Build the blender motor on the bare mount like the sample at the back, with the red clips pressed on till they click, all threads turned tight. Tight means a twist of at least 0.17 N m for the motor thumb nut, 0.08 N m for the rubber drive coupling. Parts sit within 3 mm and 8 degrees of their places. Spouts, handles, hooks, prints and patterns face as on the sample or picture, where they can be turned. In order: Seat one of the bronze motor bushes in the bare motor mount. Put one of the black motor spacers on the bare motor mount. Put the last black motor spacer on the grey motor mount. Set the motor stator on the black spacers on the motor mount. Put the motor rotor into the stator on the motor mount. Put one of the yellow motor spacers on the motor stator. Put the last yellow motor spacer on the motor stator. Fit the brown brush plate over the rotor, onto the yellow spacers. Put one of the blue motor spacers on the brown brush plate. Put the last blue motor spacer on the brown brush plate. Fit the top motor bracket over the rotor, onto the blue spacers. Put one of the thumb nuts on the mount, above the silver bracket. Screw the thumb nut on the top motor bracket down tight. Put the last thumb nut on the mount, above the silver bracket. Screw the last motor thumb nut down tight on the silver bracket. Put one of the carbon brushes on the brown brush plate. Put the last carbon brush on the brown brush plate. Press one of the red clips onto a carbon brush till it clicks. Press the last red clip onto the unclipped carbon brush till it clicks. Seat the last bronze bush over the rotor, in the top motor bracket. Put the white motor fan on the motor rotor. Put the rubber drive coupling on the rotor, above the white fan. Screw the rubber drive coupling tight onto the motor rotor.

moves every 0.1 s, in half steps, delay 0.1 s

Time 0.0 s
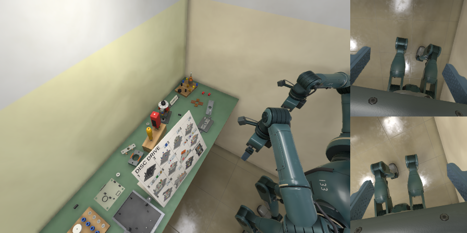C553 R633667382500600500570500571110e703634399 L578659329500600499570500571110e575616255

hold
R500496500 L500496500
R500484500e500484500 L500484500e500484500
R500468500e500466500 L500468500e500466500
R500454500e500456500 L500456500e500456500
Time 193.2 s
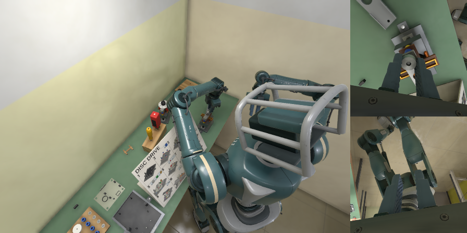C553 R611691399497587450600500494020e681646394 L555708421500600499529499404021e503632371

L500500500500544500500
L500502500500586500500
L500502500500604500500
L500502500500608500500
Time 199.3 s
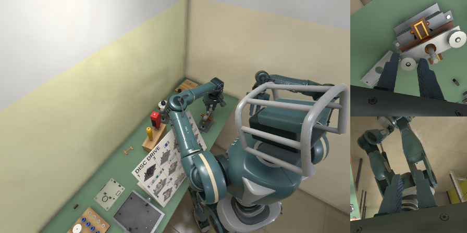C553 R611691399497587450600500494020e681645394 L555708421500600499411500455029e500638372

L500500500500392500500
L502500501500392500500
L502500501500392500500
L500500500500390500500
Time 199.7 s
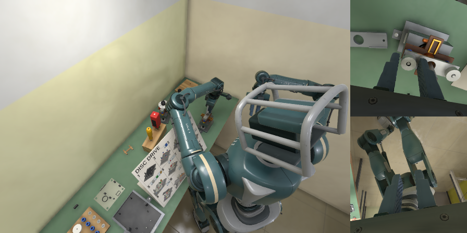C553 R611691399497587450600500494020e681646394 L555708421500600499471499404029e502634371

L500500500500398500500
L498500499500436500500
hold
hold
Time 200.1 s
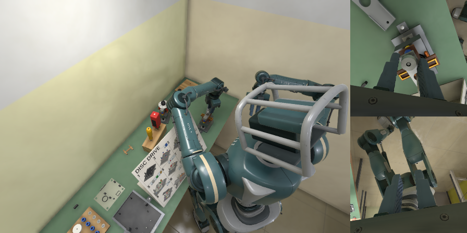C553 R611691399497587450600500494020e681646394 L555708421500600500529500404029e502632371

hold
L500500500500500500472
hold
hold
hold
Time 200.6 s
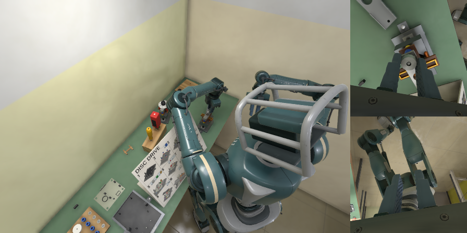C553 R611691399497587450600500494020e681646394 L555708421500600499530499404020e502632371

hold
hold
L500500500500524500500
L500500500500568500500
L500500500500598500500
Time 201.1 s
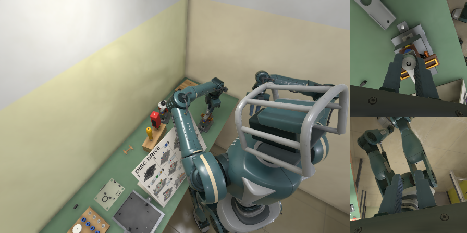C553 R611691399497587450600500494020e681646394 L555708421500600499516499401019e502633371

L500500500500608500500
L500500500500608500500
L500500500500608500500
L500500500500608500500
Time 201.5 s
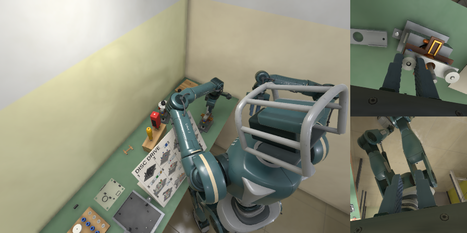C553 R611691399497587450600500494020e681646394 L555708421500600499440500420019e500637372

L500500500500610500500
L500500500500608500500
L500500500500608500500
L500500500500610500500
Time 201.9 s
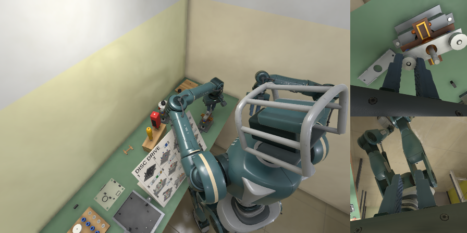C553 R611691399497587450600500494020e681646394 L555708421500600499401500489019e499640372

L500500500500610500500
L498500499500608500500
L498500499500608500500
L498500499500608500500e498500499
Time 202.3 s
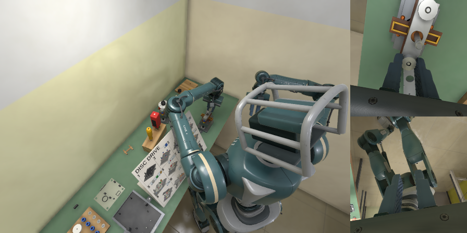C553 R611691399497587450600500494020e681646394 L555708421500600499424501565019e499643372

L498500499500610500500
L498500499500610500500
L498500499500608500500
L498500499500608500500
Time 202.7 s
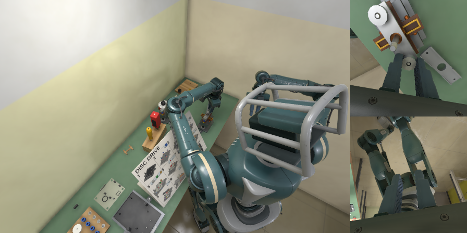C553 R611691399497587450600500494020e681646394 L555708421500600499496501600019e498644372

L498500499500608500500
L498500499500610500500
L498500499500610500500
L500500500500608500500
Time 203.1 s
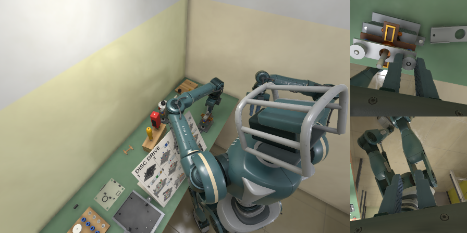C553 R611691399497587450600500494020e681646394 L555708421500600499570501571019e498646372

L500500500500608500500
L500500500500610500500
L500500500500610500500
L500500500500610500500
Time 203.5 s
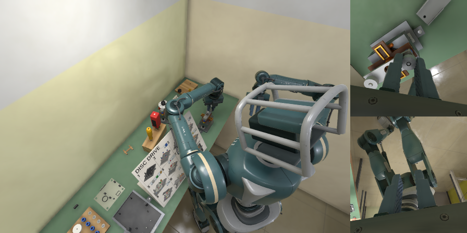C553 R611691399497587450600500494020e681646394 L555708421500600499600500497019e498647372

L500500500500608500500
L500500500500584500500
L500500500500542500500
hold
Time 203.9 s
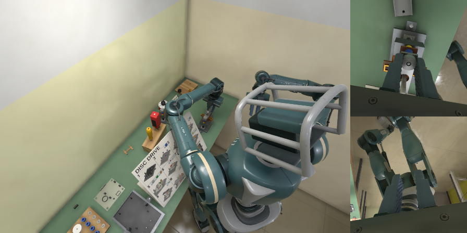C553 R611691399497587450600500494020e681646394 L555708421500600500576500435019e497648372

hold
L500500500500500500510
L500500500500500500509
hold
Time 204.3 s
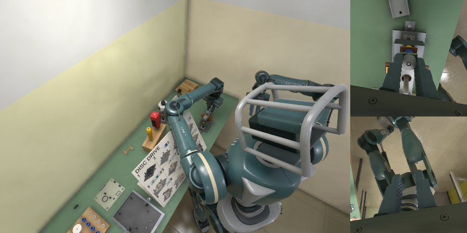C553 R611691399497587450600500494020e681646394 L555708421500600500575500434027e497648372

hold
L500500500500492500500
L500500500500454500500e503492502
L500500500500414500500
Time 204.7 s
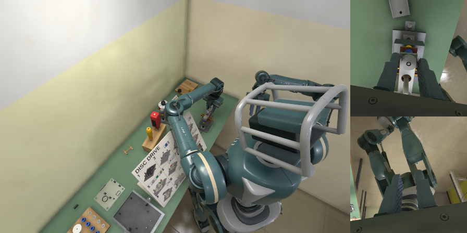C553 R611691399497587450600500494020e681645394 L555708421500600499579500439028e498648372

L500500500500396500500
L500502500500392500500
L500500500500390500500
L500500500500390500500
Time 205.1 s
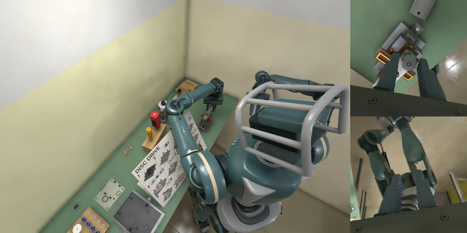C553 R611691399497587450600500494020e681645394 L555708421500600499599500512028e498647372

L500500500502392501500
L500500500502392501500e503486499
L500498500500392500500
L500498500501392498500
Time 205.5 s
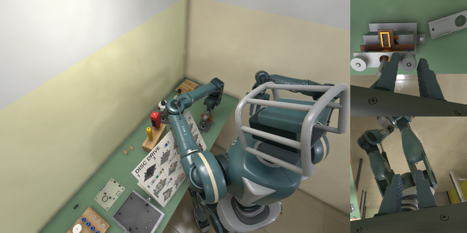C553 R611692399497587450600500494020e681646394 L555708421499600500559501581028e498645372

L500500500501390498500
L500500500500392500500
L500500500500392500500
L500500500500392500500
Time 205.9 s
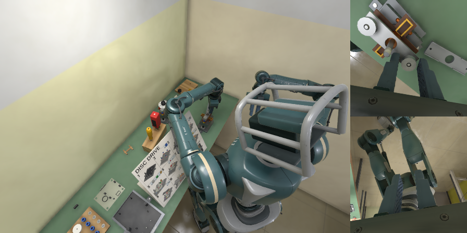C553 R611691399497587450600500494020e681646394 L555708421500600499482501598028e498643372

L500500500500390500500
L500500500500390500500
L500500500500392500500e504486500
L500500500500392500500
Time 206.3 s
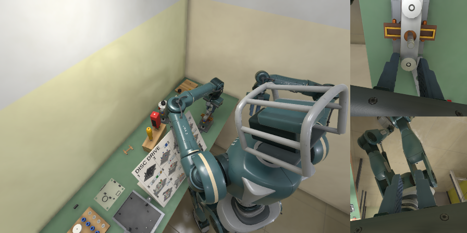C553 R611691399497587450600500494020e681645394 L555708421500600499415500553028e499641372

L500500500502392501500
L500500500502392501500
L500500500500392500500
L500500500500390500500
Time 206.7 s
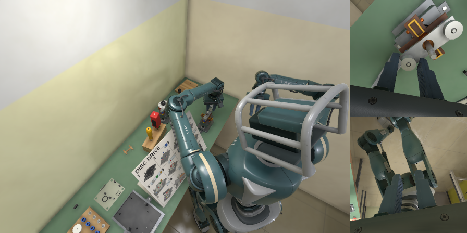C553 R611691399497587450600500494020e681645394 L555708421500600499406499465028e500639372

L500500500500390500500e506480497
L500500500501392498500
L502498501500392500500
L500500500500392500500
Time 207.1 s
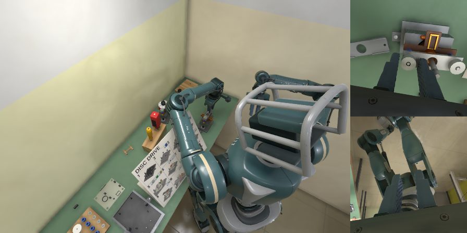C553 R611691399497587450600500494020e681646394 L555708421500600500452500412028e501635372

L500500500500392500500
L500500500500398500500
L500500500500436500500
hold
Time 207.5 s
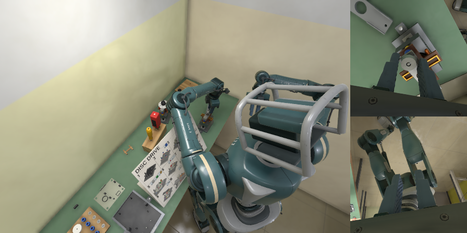C553 R611691399497587450600500494020e681646394 L555708421500600499526500403028e502633371

hold
hold
L500500500500500500472
hold
hold
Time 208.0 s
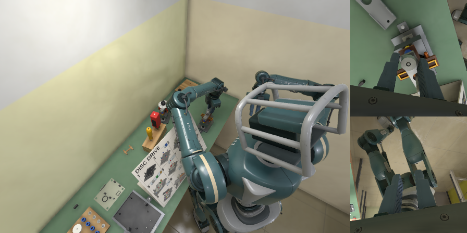C553 R611691399497587450600500494020e681646394 L555708421500600499530499405023e502633371

hold
hold
hold
L500500500500526500500
L500500500500568500500
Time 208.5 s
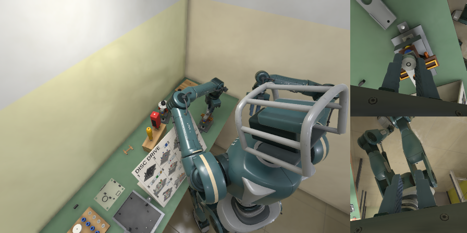C553 R611691399497587450600500494020e681646394 L555708421500600499527500404021e502633371

L500500500500598500500
L500500500500606500500
L500500500500608500500
L500500500500610500500
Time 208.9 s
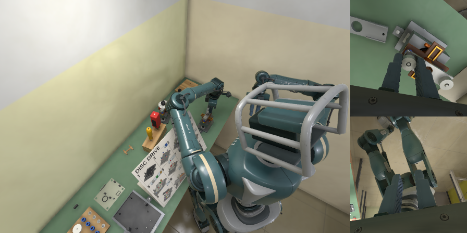C553 R611691399497587450600500494020e681646394 L555708421500600499458500409021e500637372

L500500500500610500500
L500500500500608500500
L500500500500608500500
L500500500499608502500
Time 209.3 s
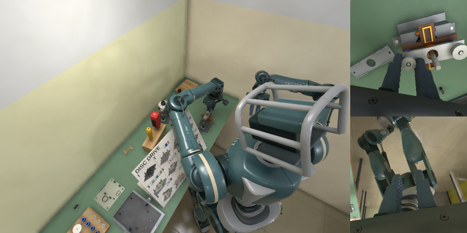C553 R611691399497587450600500494020e681646394 L555708421500600499405500469021e499640372

L500500500499608502500
L500500500500610500500
L500500500500610500500
L500500500500608500500
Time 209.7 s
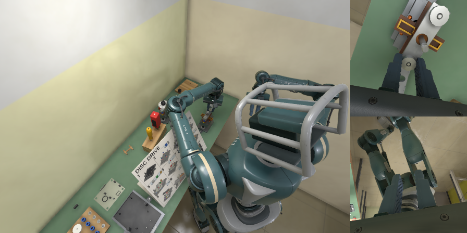C553 R611691399497587450600500494020e681646394 L555708421500600499413500549020e499642372

L500500500500608500500
L500500500500608500500
L500500500500608500500e498500499
L500500500500610500500
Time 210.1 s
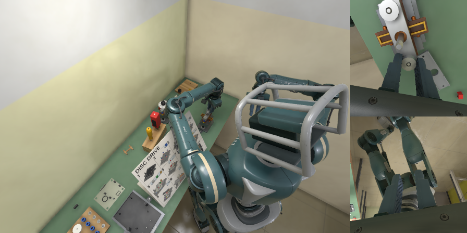C553 R611691399497587450600500494020e681646394 L555708421500600500476500597020e498644372

L500500500500610500500
L500500500500608500500
L500500500499608502500
L500500500499608502500
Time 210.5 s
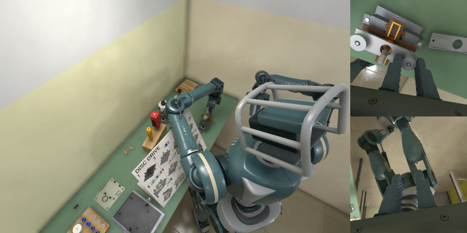C553 R611691399497587450600500494020e681646394 L555708421500600500554500584020e498645372

L500500500500610500500
L500500500500610500500
L500500500500608500500
L500500500499608502500
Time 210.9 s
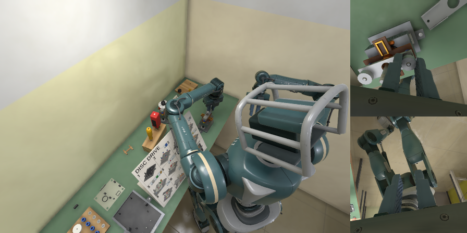C553 R611691399497587450600500494020e681646394 L555708421500600500598500518020e498647372

L500500500499608502500
L500500500500610500500
L500500500500586500500
L500500500500542500500
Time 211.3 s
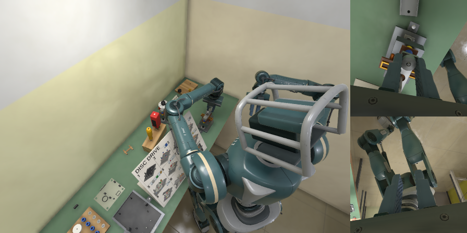C553 R611691399497587450600500494020e681646394 L555708421500600500581500442020e497648372

hold
hold
L500500500500498500510
L500500500500500500508
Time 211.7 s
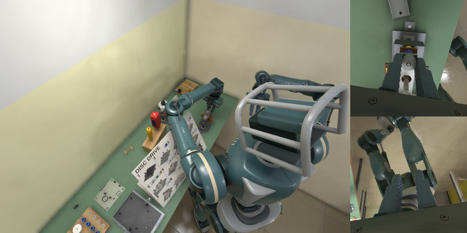C553 R611691399497587450600500494020e681646394 L555708421500600500575500434020e497648372

hold
hold
L500500500500492500500
L500500500500454500500
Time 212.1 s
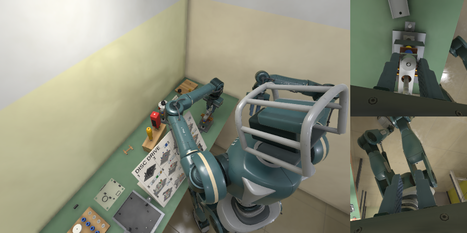C553 R611691399497587450600500494020e681646394 L555708421500600500575500434028e497648372

L500500500500414500500
L500500500500396500500e501488498
L500500500500392500500
L500500500500390500500
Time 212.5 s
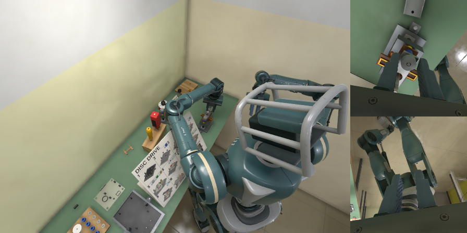C553 R611692399497587450600500494020e681646394 L555708421500600500600500491028e498647372

L500500500500390500500
L500500500500392500500
L500500500500390500500
L500500500501390498500
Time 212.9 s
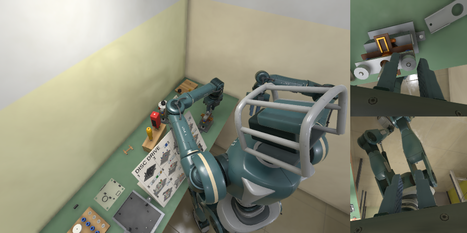C553 R611691399497587450600500494020e681646394 L555708421499600499574501567028e498646372

L500500500501392498500
L500500500500392500500
L500500500500392500500
L500500500500392500500
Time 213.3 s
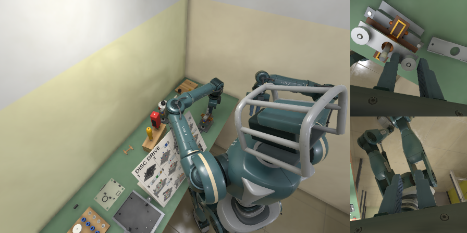C553 R611691399497587450600500494020e681646394 L555708421500600499502501600028e498645372

L498500499500390500500e501484498
L500500500500390500500
L500500500500392500500
L500500500500392500500
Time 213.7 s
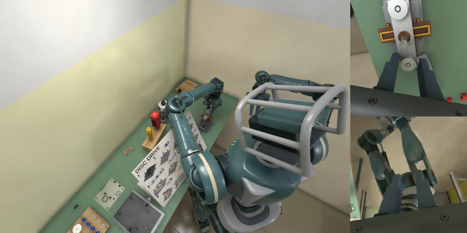C553 R611691399497587450600500494020e681646394 L555708421500600499428501569028e499642372

L500500500502390501500
L500500500502392501500
L500498500500392500500
L500500500500390500500
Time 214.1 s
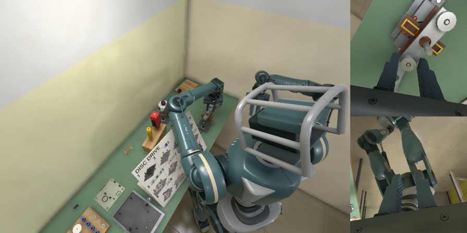C553 R611691399497587450600500494020e681646394 L555708421500600500400500495028e499640372

L500500500500390500500
L500500500501392498500
L500500500500392500500
L500500500500392500500e508478498
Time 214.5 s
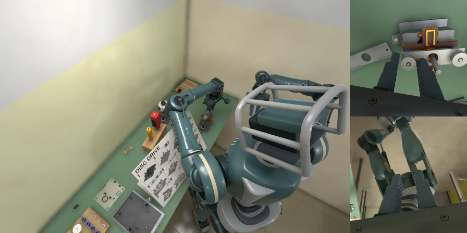C553 R611691399497587450600500494020e681646394 L555708421500600500436500423028e500638372

L502500501500392500500
L500500500500392500500
L500500500500400500500
L500500500500436500500
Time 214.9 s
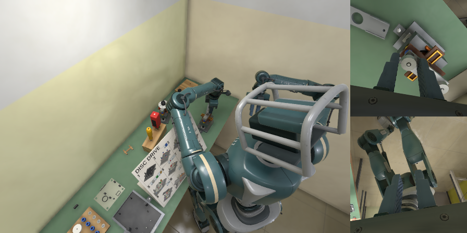C553 R611691399497587450600500494020e681646394 L555708421500600499511499401028e502634371

hold
hold
L500500500500500500500
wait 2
L500500500500500500472
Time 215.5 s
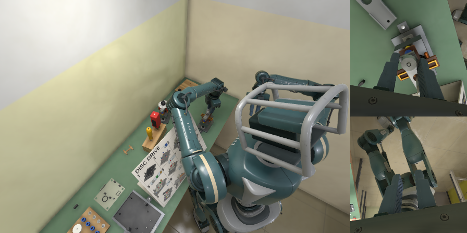C553 R611691399497587450600500494020e681646394 L555708421500600499530499405028e502633371

hold
hold
hold
L500500500500508500500
